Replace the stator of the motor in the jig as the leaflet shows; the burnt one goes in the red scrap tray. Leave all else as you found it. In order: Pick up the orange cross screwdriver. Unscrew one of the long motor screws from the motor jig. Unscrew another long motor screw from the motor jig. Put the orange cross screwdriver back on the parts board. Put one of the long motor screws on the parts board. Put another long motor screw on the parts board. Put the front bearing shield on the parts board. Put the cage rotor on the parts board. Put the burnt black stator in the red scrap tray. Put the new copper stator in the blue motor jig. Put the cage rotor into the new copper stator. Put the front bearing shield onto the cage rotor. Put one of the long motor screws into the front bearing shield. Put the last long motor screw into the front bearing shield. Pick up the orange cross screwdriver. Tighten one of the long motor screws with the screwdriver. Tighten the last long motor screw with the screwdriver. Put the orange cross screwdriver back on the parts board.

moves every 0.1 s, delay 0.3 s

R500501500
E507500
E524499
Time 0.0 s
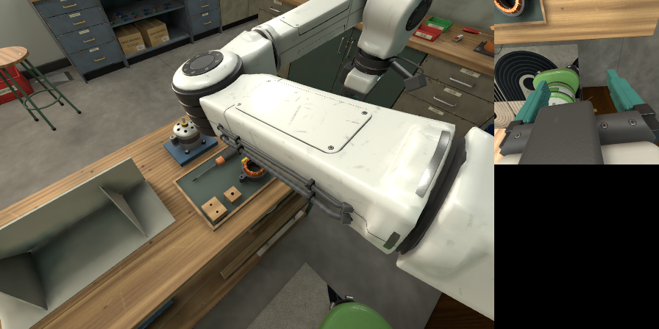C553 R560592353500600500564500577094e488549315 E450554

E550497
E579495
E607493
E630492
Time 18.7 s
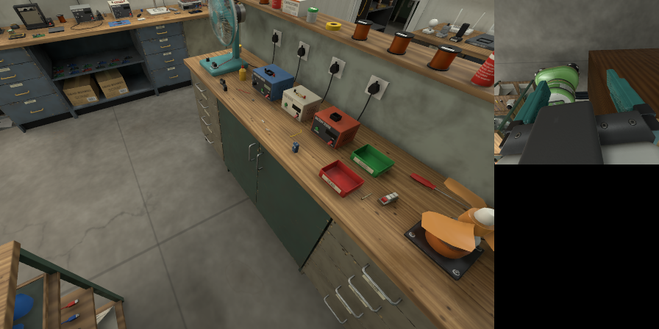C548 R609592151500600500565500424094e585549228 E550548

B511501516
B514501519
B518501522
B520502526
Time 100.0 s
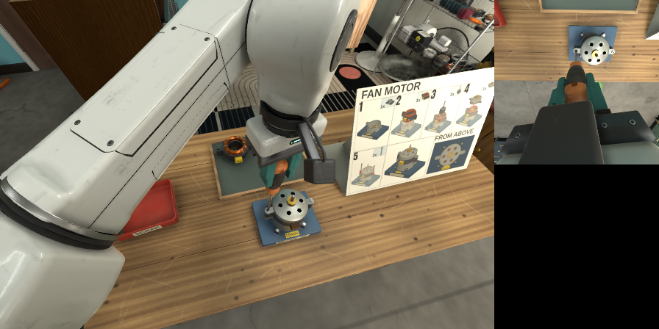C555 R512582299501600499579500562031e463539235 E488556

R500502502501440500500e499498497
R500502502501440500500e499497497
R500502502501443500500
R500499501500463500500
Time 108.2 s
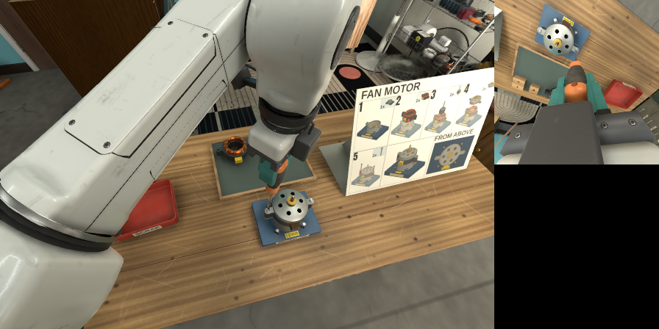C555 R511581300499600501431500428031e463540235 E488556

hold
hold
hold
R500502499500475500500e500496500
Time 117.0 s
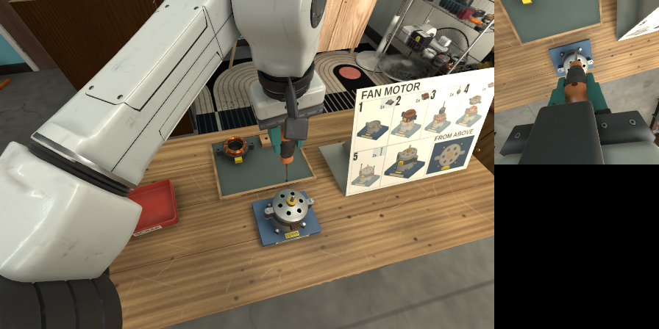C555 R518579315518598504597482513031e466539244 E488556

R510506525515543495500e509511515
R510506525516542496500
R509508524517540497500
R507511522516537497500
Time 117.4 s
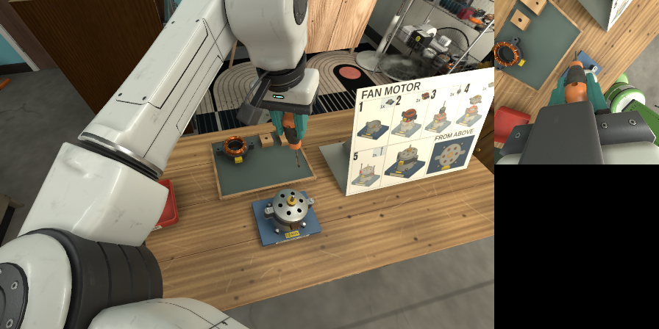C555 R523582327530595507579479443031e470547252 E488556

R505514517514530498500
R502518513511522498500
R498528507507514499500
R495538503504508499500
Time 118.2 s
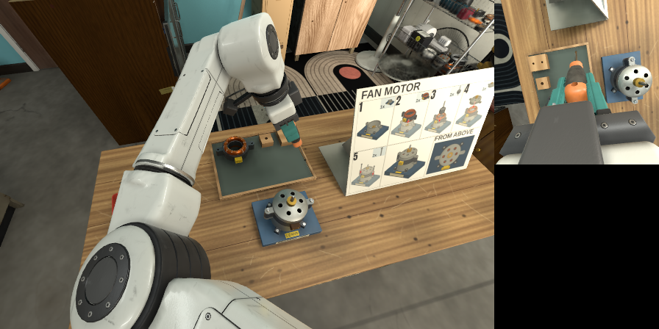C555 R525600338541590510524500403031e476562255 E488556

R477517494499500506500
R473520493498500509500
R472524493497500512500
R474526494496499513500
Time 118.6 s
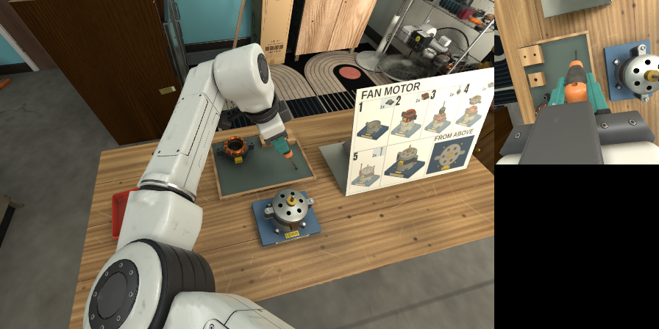C555 R520607337540591510524500403031e476564253 E488556

R476528494496499513500e497494500
R478529494497500513500e498495501
R479528495497500512500e499497501
R481529495497500512500
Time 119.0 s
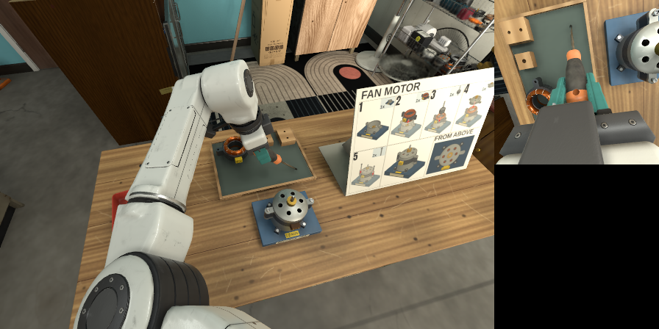C555 R508617334527596507524500403032e475564250 E488556

R483530496498500511500
R486530496498500511500
R488530497497500511500
R491528498497500510500
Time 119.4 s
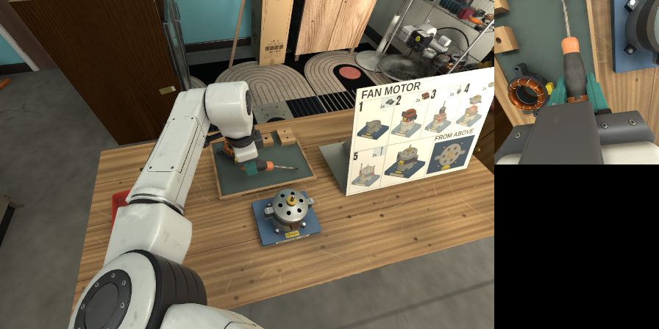C555 R500629332514599504524500403032e475565249 E488556

R494521498498500508500
R496514498499500506500
R497507500
R498503500
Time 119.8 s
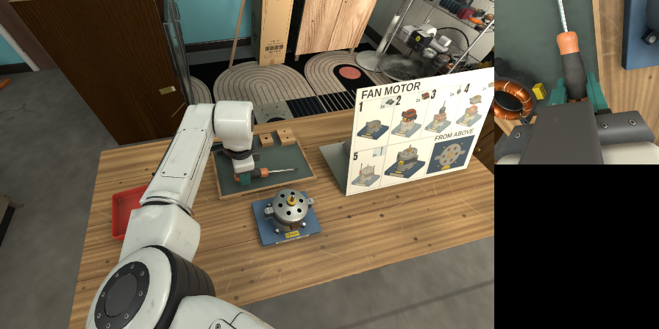C555 R497640331504600501524500403032e477567251 E488556

R499501500499499503500
hold
hold
R500499500500500500500
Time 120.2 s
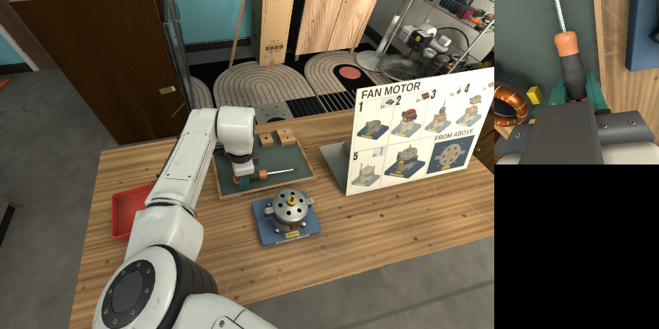C555 R496642331502600501523500403031e477568251 E488556

hold
hold
hold
hold
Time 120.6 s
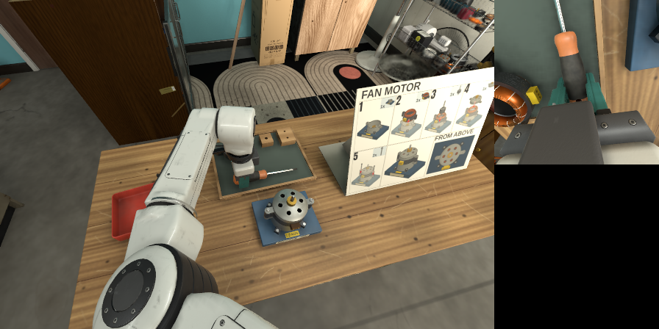C555 R496642331502600500523500403031e478568251 E488556

hold
R501500500500500500515
hold
hold
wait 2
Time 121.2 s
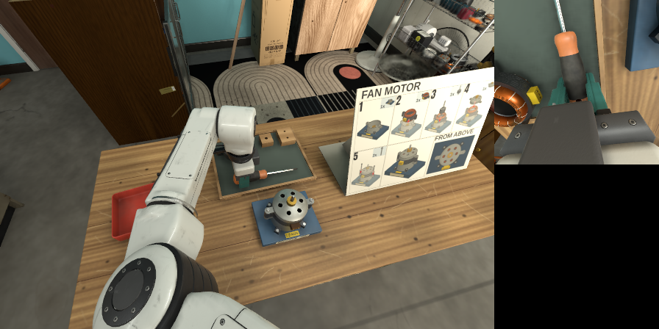C555 R496641331502600500523500403031e478568252 E488556

hold
R499492500500500501500
R499479500500499502500
R501466497
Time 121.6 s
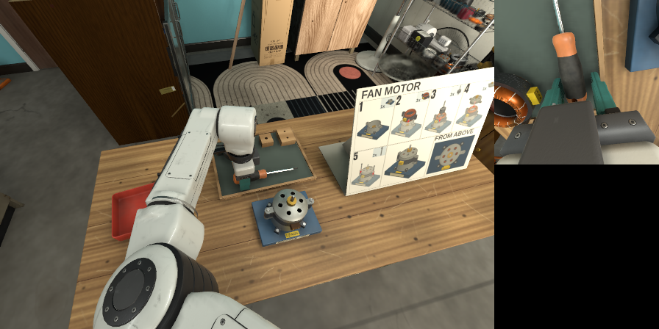C555 R496642331502600500523500403046e478568252 E488556

R504458491
R509459480
R515466469e486486479
R519472461499501500500
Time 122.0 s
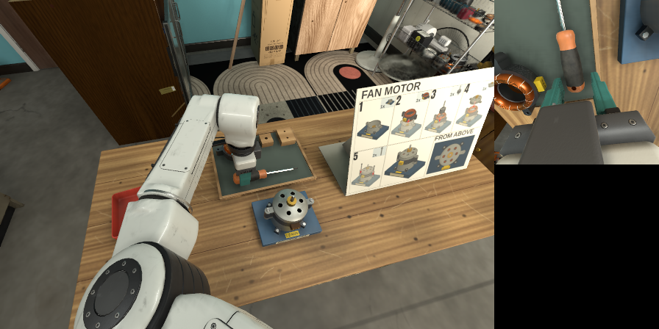C555 R497629330500600501524501403046e474562250 E488556

R520474458
R521476458499500501500
R520475458
R517483465
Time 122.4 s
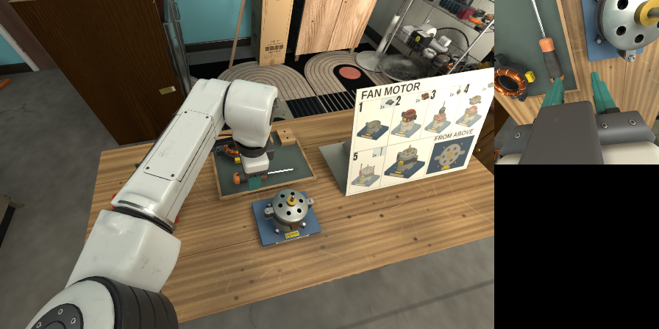C555 R503618317500600501524501403046e470559243 E488556

R512496475
R507507486e499502493
R503509494
R500506499
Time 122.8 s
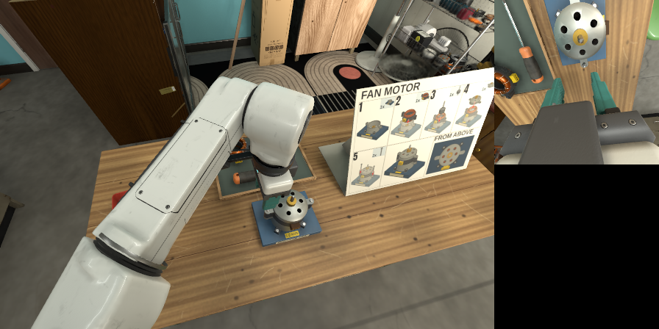C555 R511610301499600501524501403046e467558232 E488556

hold
R500501500
hold
hold
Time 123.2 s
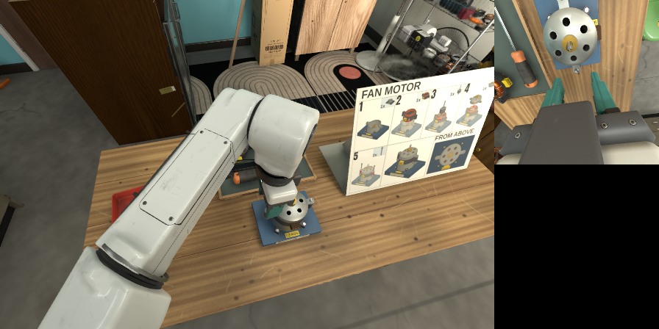C555 R511612300499600500524500403046e467558231 E488556

R500508500500501500474
R500516500
R499519500500500499500
R499517499
R500513499
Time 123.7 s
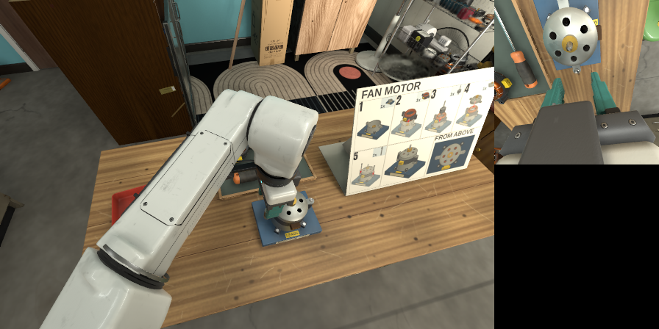C555 R511614300499600500523500403046e467559231 E488556

R500508500
hold
R500501500
R500500500500500500480
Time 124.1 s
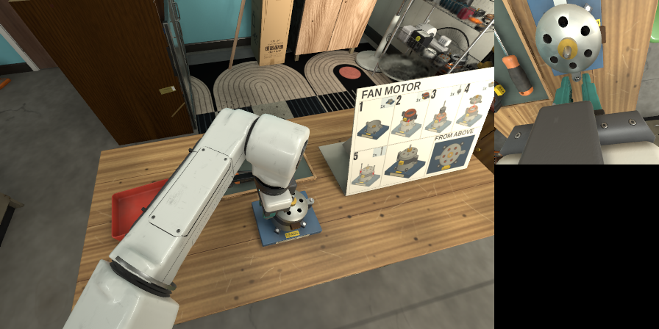C555 R511621299500600500523500403020e468562229 E488556

hold
hold
hold
hold
hold
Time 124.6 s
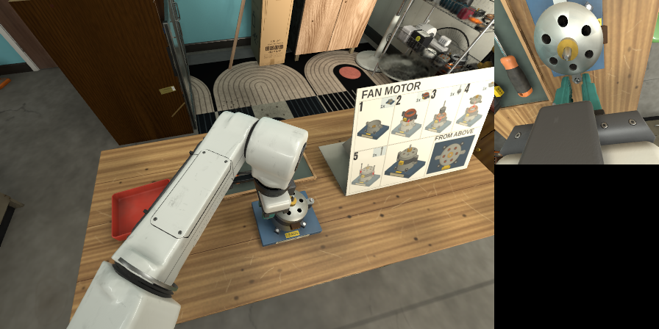C555 R511622300500600500523500403019e468563229 E488556

hold
hold
R500489500
R500479500
R500474500
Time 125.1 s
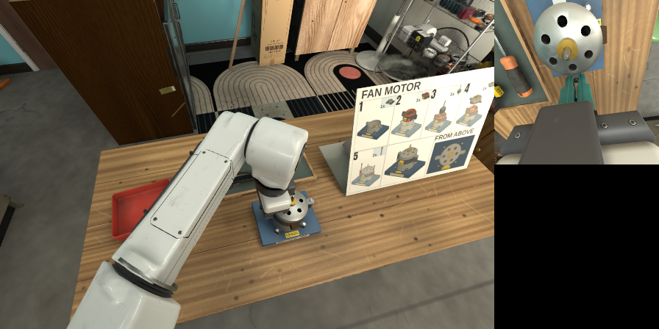C555 R511622299500600500523500403008e468563229 E488556

R501473501
R502470506
R504470514
R508484531
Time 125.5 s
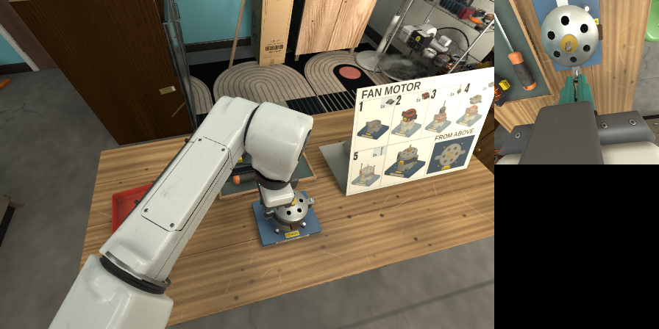C555 R511614300500600500523500403008e467560230 E488556

R512500547e512496545
R514510555e517498550
R514511556e520498548
R514511556501499500500e524500547
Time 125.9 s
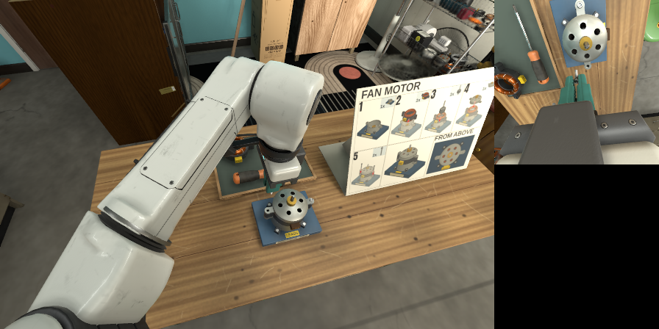C555 R514605312500600499523499403008e469554243 E488556

R514511556e527499546
R514511556e530498545
R513510556e532497542
R513511556e537498542
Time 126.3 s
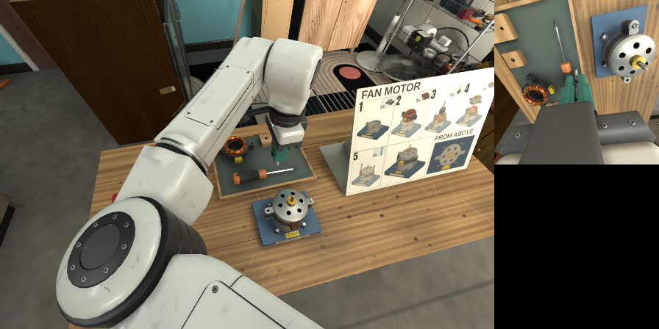C555 R519609332500600499524499403008e476554259 E488556

R513511556e541496541
R514511555e546494541
R513511553e551493539
R510514543e548495531
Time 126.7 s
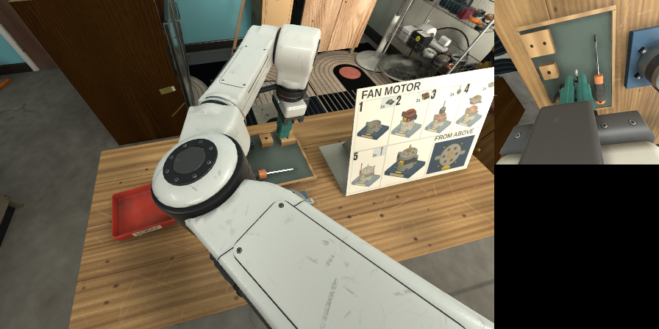C555 R525614355500600499524499403008e490553278 E488556

R506517529
R502516515
R500513506
R499507501
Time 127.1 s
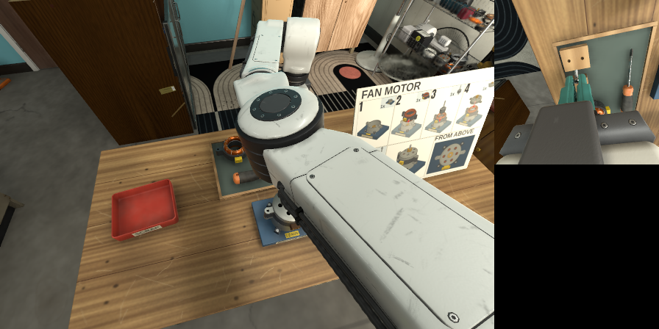C555 R530620376500600499524499403008e514550296 E488556

hold
hold
R499500500500499500500
R499502500
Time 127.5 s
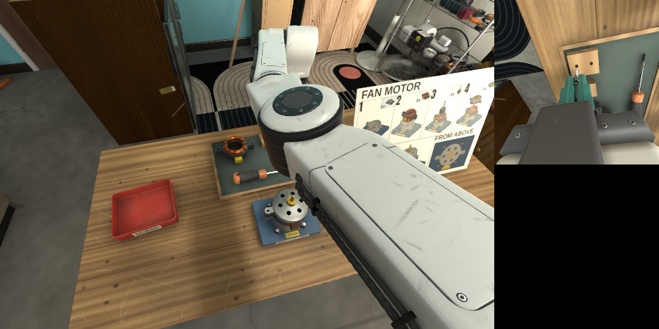C555 R530624378500600500524500403008e517551297 E488556

R500504499
R501506499
R500506500
R500506500
R500505500
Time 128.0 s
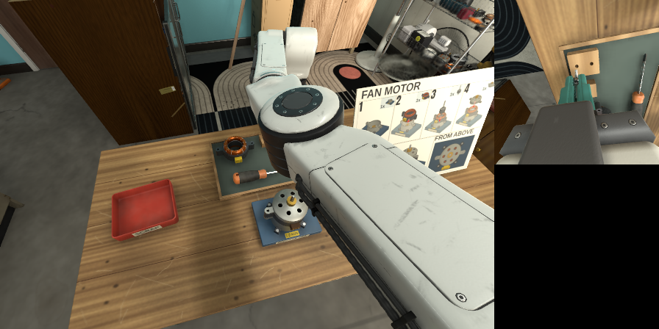C555 R530625377500600500525500403008e517552297 E488556

R501505500
R501505500
R500506500
R500506500
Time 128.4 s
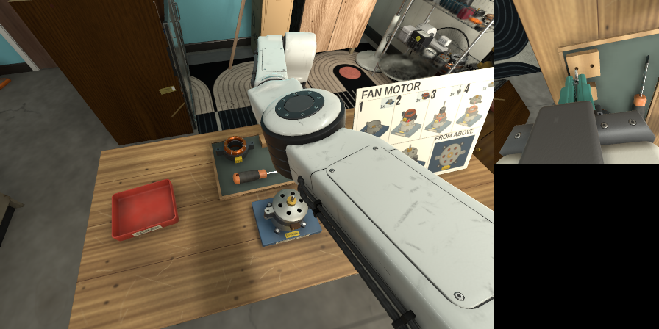C555 R530627377500600500525500403008e518553297 E488556

R500505500
R500505499
R500505499
R500506500
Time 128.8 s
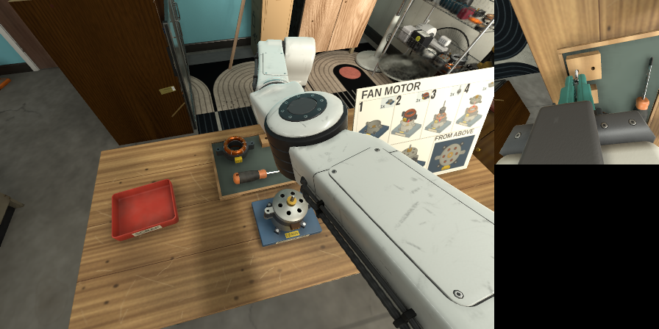C555 R530630378500600500525500403008e520554297 E488556

R500506500
R500506500
R500504500
hold
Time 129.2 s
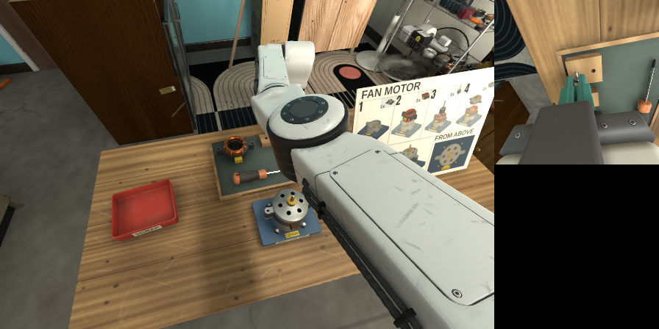C555 R530632377500600500525500403008e520555297 E488556

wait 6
R500500500500500500512
hold
hold
hold
hold
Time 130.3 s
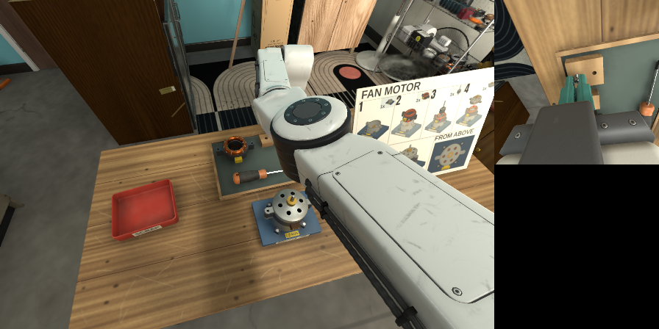C555 R530634377500600500525500403008e521556298 E488556

hold
R500497500
R500485499
R500471498500500500526
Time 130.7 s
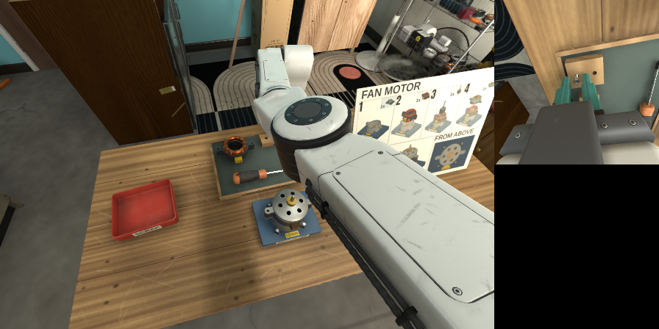C555 R530634377500600500525500403020e521556298 E488556

R502470487
R504477473
R505483461
R506485453500501500500e456505469
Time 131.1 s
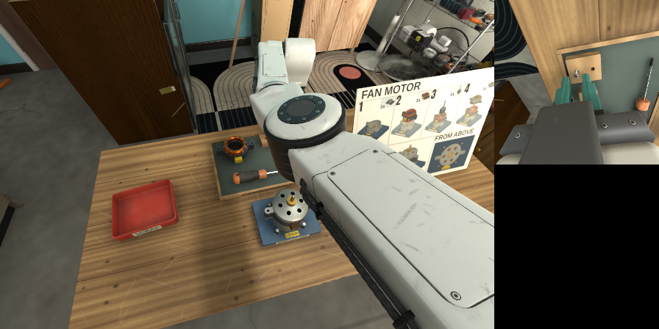C555 R530628377500600500525500403020e518554297 E488556

R507487447e459505467
R507488444e464505468
R508489444e469506468
R507488444e473506469
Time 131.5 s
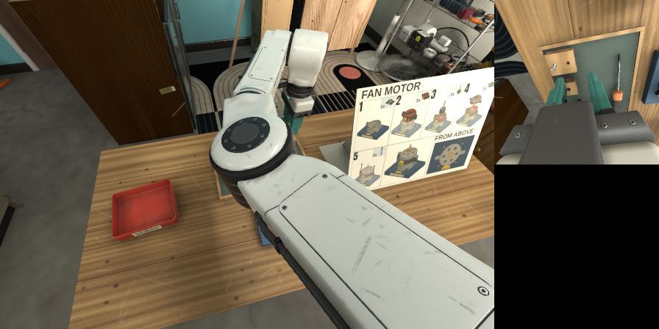C555 R532620363500600501525501403042e500555286 E488556

R507488444e476505470
R507488445e479504471
R508488445e482505472
R508488445e484504473
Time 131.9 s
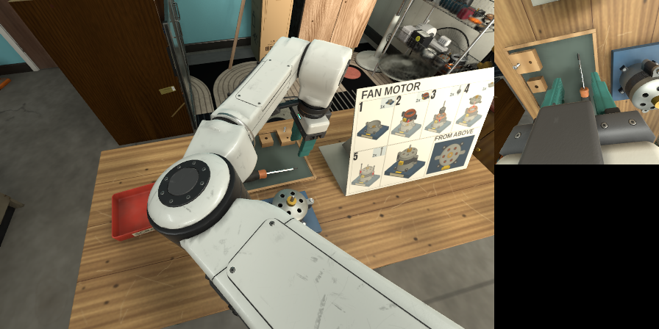C555 R535614337500600501524501403046e484558269 E488556

R507492450499501500500e487504476
R505501463e491506481
R504509477
R502511489
